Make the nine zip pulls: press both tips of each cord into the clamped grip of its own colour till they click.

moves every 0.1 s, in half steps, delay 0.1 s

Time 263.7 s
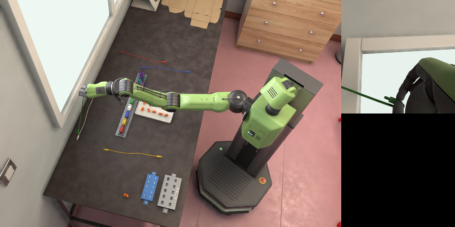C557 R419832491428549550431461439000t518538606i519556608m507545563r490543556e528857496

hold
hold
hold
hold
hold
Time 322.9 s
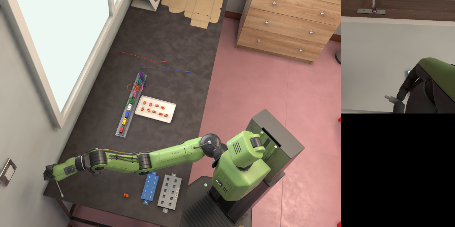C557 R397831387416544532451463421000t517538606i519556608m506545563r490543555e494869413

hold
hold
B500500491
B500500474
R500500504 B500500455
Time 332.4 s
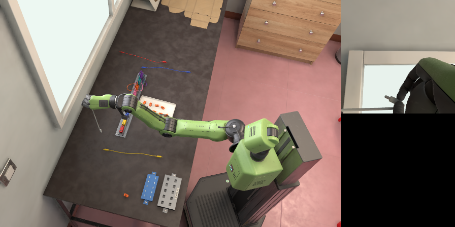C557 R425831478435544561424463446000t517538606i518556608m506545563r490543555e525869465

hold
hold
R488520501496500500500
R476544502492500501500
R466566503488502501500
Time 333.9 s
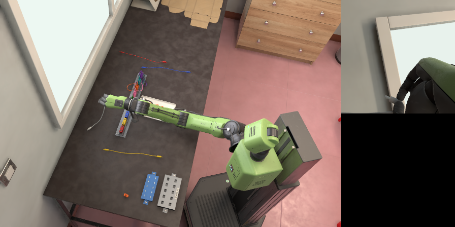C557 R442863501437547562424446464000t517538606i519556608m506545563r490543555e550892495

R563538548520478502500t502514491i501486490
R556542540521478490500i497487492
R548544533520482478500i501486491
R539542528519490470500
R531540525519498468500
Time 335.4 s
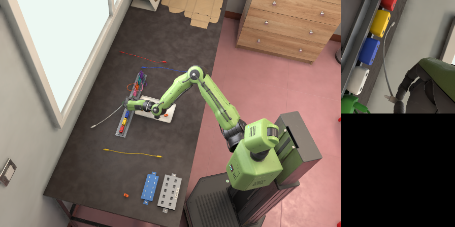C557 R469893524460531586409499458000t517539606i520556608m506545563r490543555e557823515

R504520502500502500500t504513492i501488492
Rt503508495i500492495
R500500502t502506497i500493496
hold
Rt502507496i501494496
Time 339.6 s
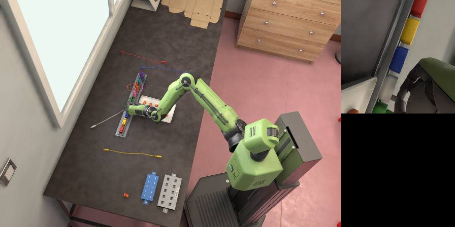C557 R471904524463533587408501461000t517542606i518559609m506545563r490543555e549826509

Rt499498500i499502500
Rt499497500i499503500
Rt500496500i499504500
R500500500500500500500t500489501i499507499m500499503r500499503
Rt501490502i499507499m500499506r500499505
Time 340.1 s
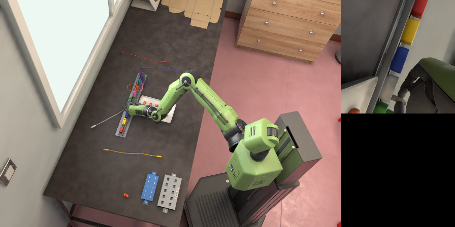C557 R472904524463533587408501461000t516539606i518563609m506545563r490543556e549826510

Rt501492501i500503499r500499506
Rt501497499i500498499m500500506r500499505
Rm500500506r500499505
Rr500499504
Rr500499503
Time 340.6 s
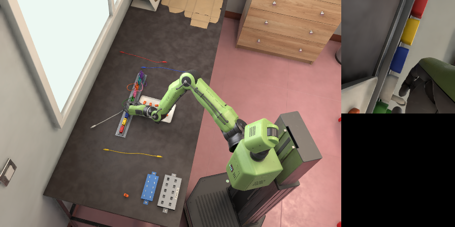C557 R472904524463533587408501461010t517529606i517566608m506544572r490541564e549826510

Ri500499500
Rm500500501
hold
R505494491500498500500
R510486479500496500500
R513474472
R515462474498496502500
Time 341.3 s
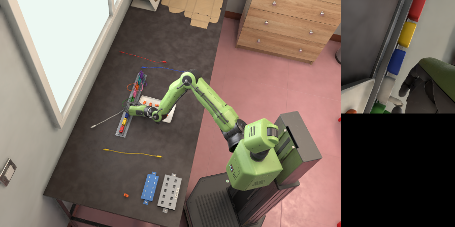C557 R472903522462533587409501459010t517529606i517565608m506543574r490540566e551825511

R521462490493504509500
R527470507490514517500
R530478515486520522500
R532478517484522522500
R532478519484524524500
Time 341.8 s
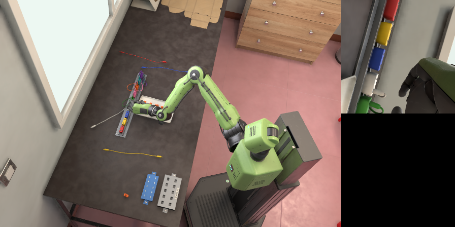C557 R479895521465535587406489467010t517529606i517565608m506543574r490540566e560826518

R532478519484524524500
R530480517484522522500
R528480519482522522500
R524480518480522522500
R520482516478520520500
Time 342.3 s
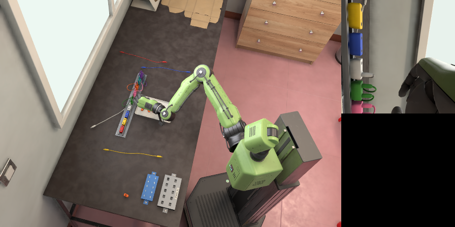C557 R487889526476543587407465491010t517529606i517565608m506543574r490540566e569834525

R514484515476518519500
R505488512474516519500
R495490509474514517500
R484494504471512515500
R474498501469510515500
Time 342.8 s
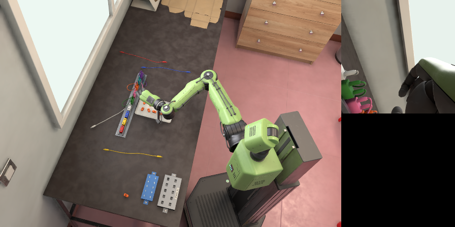C557 R490886529481559578415450516010t517529606i517565608m506543574r490540566e580854530

R466500498469508515500
R457502494469508513500
R453504491469508513500
R446506487467508511500
R442506486467508509500
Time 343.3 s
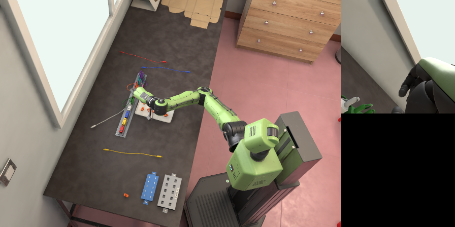C557 R480888527478578559424449539010t517529606i517565608m506543574r490540566e574880521

R438510480467506509500
R435512479467506509500
R433516473467506507500
R430520469467506507500
R430526463465504508500
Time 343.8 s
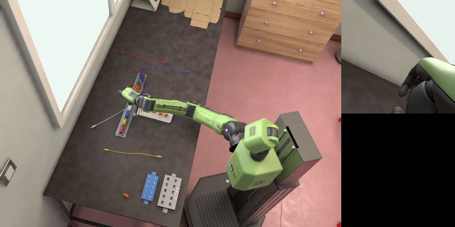C557 R462891520475591533430459559010t517529606i517565608m506543574r490540566e557891504

R427530459465504508500
R427532453464506506500
R427534451464506506500
R426534447467506507500
R426536445467506507500
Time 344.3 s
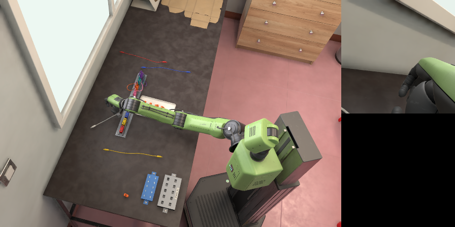C557 R442900507470595503436478573010t517529606i517565608m506543574r490540566e541888486

R432534447469506507500
R440532448471506507500
R453530455475506507500
R464526465481506506500
R480526480488504503500
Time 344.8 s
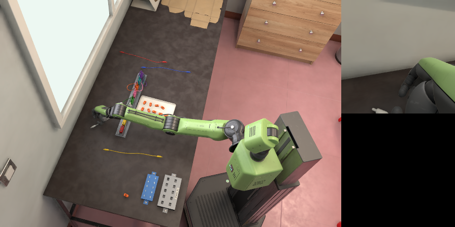C557 R425909492464591478441497580010t517529606i517565608m506543574r490540566e530877473

R491530491494502503500
R498524500
R502512502
hold
R500500500
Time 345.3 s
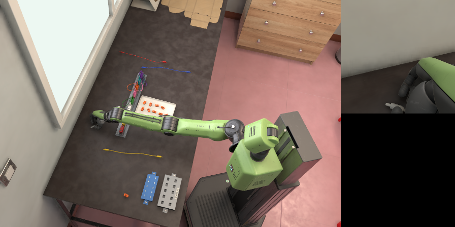C557 R422915489462588473442500581010t517529606i517565608m506543574r490540566e528874470

hold
hold
hold
R500506500
R500512502
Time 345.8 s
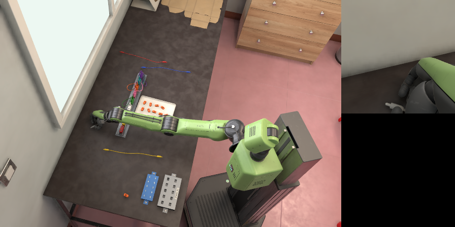C557 R422915489462588473442500581010t517529606i517565608m506543574r490540566e528874470

R500514500
R500512500t500503500i500497500
R500510500500500502500t500503499i500497499m500500499
R500508500t500502500i500497500m500500501
Rt501504499i501496498m500500499r500500499
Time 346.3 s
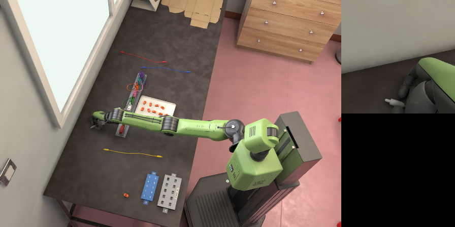C557 R421918489461588473442499581006t518532606i518563607m506543574r490540566e528875470

Rt501509497i502491496m500500497r500500497
Rt501513494i502487493
Rt501512495i502489495m500500497r500500497
Rm500500497r500500497
Rt500508496i501492497m500500497
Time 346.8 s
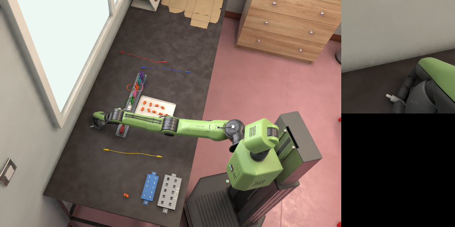C557 R422918489461588473442499581000t519538604i519557605m506543570r490540562e528875470

Rt500509495i501491496m500500497r500500497
Ri502490495m500500497r500501497
Rt500512494i502489495m500500497
Rm500500497r500501498
hold
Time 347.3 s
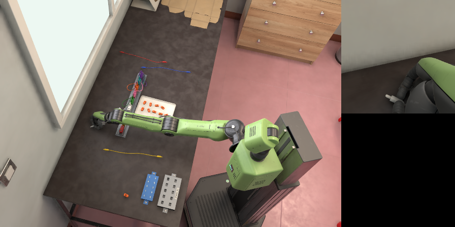C557 R422918489461588473442499581000t518538605i519557606m506543565r490541558e528875470

Rt501512493i502488494m500501498r500501498
R500502500
R500490500500500498500
R500476500
R505466508504500500500t502510494i499490494m500501499r500501499
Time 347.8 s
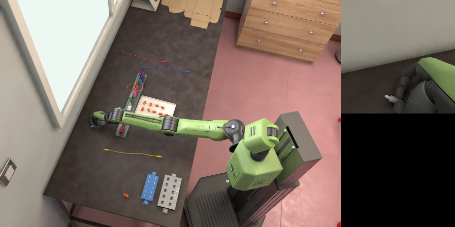C557 R422917489462588473442500581000t518538605i522556607m506544563r490542556e528875470

R516466518510498497500t502506496i498494496
R532468533518496496500t501504497i496496497
R545468546523494494500t502505497
R558464552529492493500
R566458555533492493500t502507497i501494497
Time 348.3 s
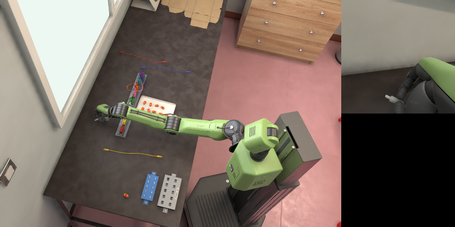C557 R430908498466593485439490579000t518538605i519556607m506545562r490543555e533881476

R572458555533492493500t502509496i502493496
R574460553536494494500t502510495i502491495
R575462549536494494500t502511494i502490494
R575464547536494494500t502512493i501488493
R573466543536494494500i500488492
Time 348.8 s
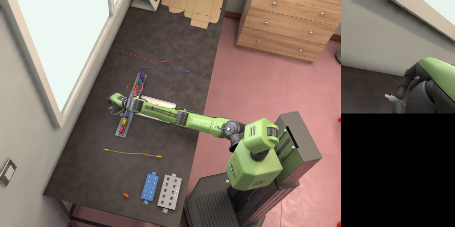C557 R450897513471595515434469568000t519538605i523556607m506545562r490543555e546891491

R572468539536494494500t502513493i498487492
R572472533536496494500
R569478529535494492500
R567482525535494492500
R565482521535494492500
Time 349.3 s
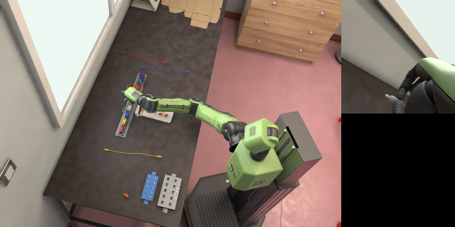C557 R469890524475586544428453551000t518538606i519556607m506545562r490543555e563889510

R560484516535494492500
R554486513533494491500
R547488509533494489500
R541490506533492487500
R532494503533492487500
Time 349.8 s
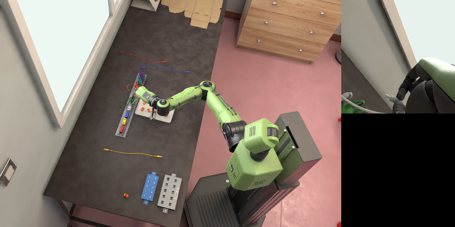C557 R485885529477569568421446529000t518538606i519556607m506545562r490543555e578870527

R524496500533492485500
R512500495531490485500
R501502492528488483500
R491506489526484481500
R482510486524482481500t503512493i502489493
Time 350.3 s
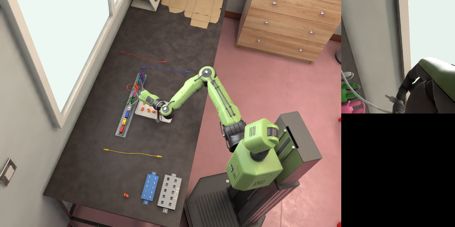C557 R488884528478550584412453505000t518538606i519556607m506545562r490543555e576842529

R474512485522480480500t502508496i501493495
R470514483520478478500t502506497i501495497
R468514483518478478500
R466514481518478478500
R464516480518476478500
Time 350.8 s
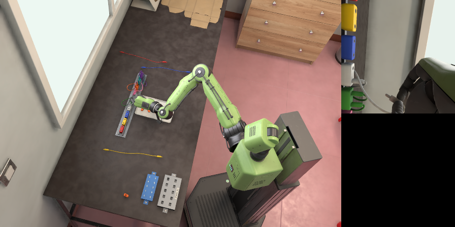C557 R480887524469538587406472479000t519538606i519556607m506545562r490543555e566829523

R462516480518476478500
R462514480516478478500
R464514482514478480500
R472522485510484485500
R483528490507492489500
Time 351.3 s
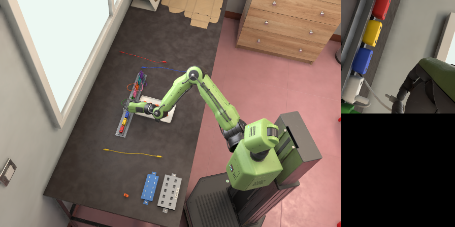C557 R470891519458531585410495457000t519538606i519556607m506545562r490543555e557822515

R491532495
R498532498500502498500
R500520500
R500506500
hold
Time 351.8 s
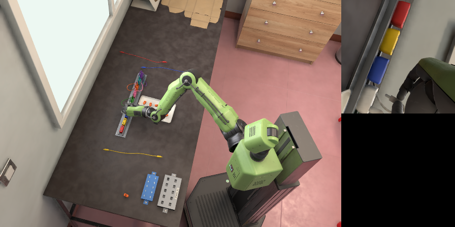C557 R468898518458531585410499456000t519538606i519556607m506545562r490543555e549822508

hold
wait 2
R502504502502500498500t500507497i501493496m500500501r500500501
R502510504503498494500t501509496i502492495
R502514504
R502516502t501509495i502491495
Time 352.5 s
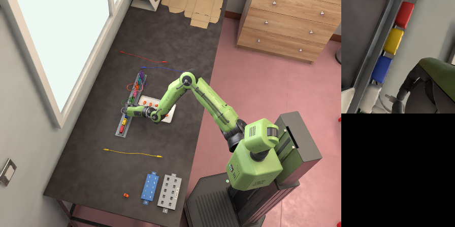C557 R469899519458531585411502455000t519538606i519556607m506545563r490543556e549822508

R500514498
R500510498
R502506498
R504508496500500500500t501510495i501489493
Rt502512493i502487491
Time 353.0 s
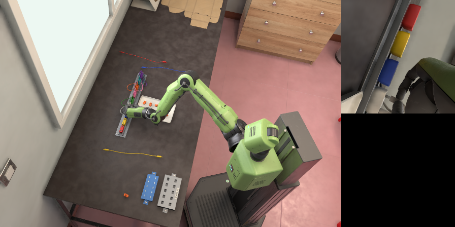C557 R469902518458531586410502456000t519538606i520556608m506545563r490543556e547823506

Rt502514492i502485490
Rt503516490i503484488
Rt503518488i504483487
Rt504520487i505481486
hold
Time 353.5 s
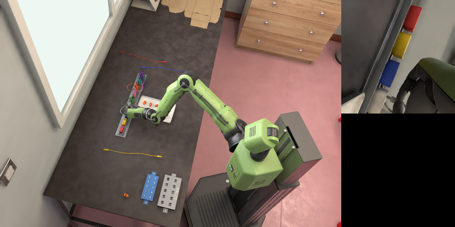C557 R469902518458531586410502456000t518539606i519556608m506545563r490543556e546823506

hold
Rt503519487
hold
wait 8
R500504498t504526481i506476479
Rt505527479i507475477
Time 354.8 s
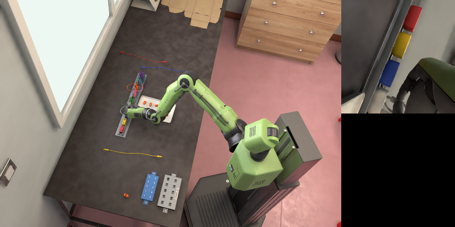C557 R469902518458531586410502456000t518539606i519556608m506545563r490543556e546823506

R500506498t505528478i507474476
R502508500
R502512500
R502514500
R502516500498500498500
